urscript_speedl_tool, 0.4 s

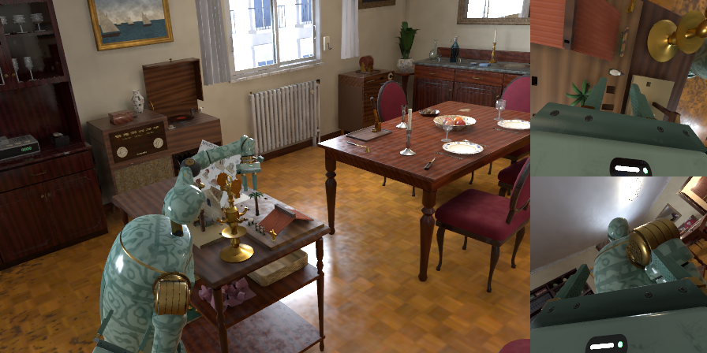R -454 863 1045, 33 -51 79, 86 51 -3, 110. L -127 856 1942, 3 93 -37, -81 -19 -56, 42. Base. Camera 1814, -3 38 92, 100 7 0

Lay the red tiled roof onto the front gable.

speedl(in_tool([0.000, 0.000, 0.000, 0.00, 0.00, 0.00]), a=5) # right
rq_move(0) # right
speedl(in_tool([0.110, -0.203, 0.084, 0.33, 0.21, 0.11]), a=5) # left
rq_move(157) # left
set_base([0.000, 0.000, 0.000])
